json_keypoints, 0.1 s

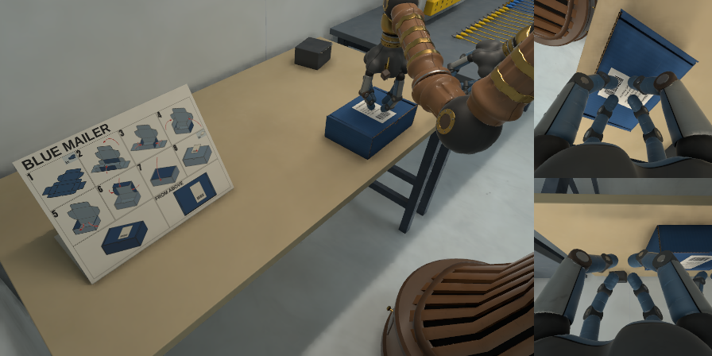R 454 -234 140, 64 1 -77, 53 71 45, 31, tips 0 -25 179, 24 0 179, -1 25 179, -25 0 179. L 561 8 131, 1 0 -100, 28 96 0, 30, tips 0 25 179, 24 0 179, 0 -25 179, -25 0 179. Base. Camera 69 940 748, 53 -51 -68, -70 -72 -1
{"right": {"points": [377.5, -234.8, 232.4, 440.9, -251.9, 128.8, 467.9, -215.8, 151.7], "thumb": [0.0, -24.8, 178.7], "index": [24.4, 0.2, 178.9], "middle": [-0.5, 25.3, 178.9], "ring": [-24.7, 0.2, 178.6]}, "left": {"points": [559.9, 8.2, 250.8, 567.6, 32.1, 130.8, 553.5, -15.8, 130.7], "thumb": [0.0, 24.8, 179.2], "index": [24.5, -0.2, 178.9], "middle": [0.2, -24.8, 178.6], "ring": [-25.0, 0.1, 178.7]}, "base": [0.0, 0.0, 0.000]}

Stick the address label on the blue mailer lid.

{"right": {"points": [376.8, -234.4, 232.7, 440.3, -251.5, 129.2, 467.2, -215.6, 152.0], "thumb": [0.0, -25.0, 178.4], "index": [24.7, 0.3, 179.0], "middle": [-1.0, 25.1, 178.7], "ring": [-24.7, 0.2, 178.5]}, "left": {"points": [561.4, 68.1, 265.6, 567.9, 92.9, 145.7, 555.5, 44.2, 145.5], "thumb": [0.0, 24.9, 179.5], "index": [24.9, -0.2, 179.2], "middle": [0.2, -24.9, 178.7], "ring": [-25.2, 0.2, 178.8]}}
